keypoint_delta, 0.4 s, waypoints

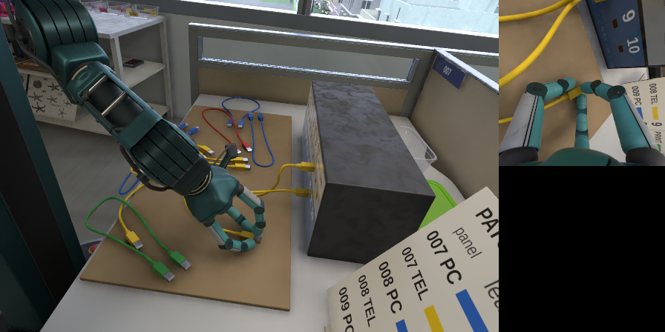R 35 412 390, 65 76 2, 40 -33 -86, 16, tips 0 -21 152, 6 4 149, -18 10 153. Base. Camera 442, 4 57 82, 100 -7 0

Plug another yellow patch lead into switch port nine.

R499495499494506514507496486t500495500i514508503m497502500 B500500500
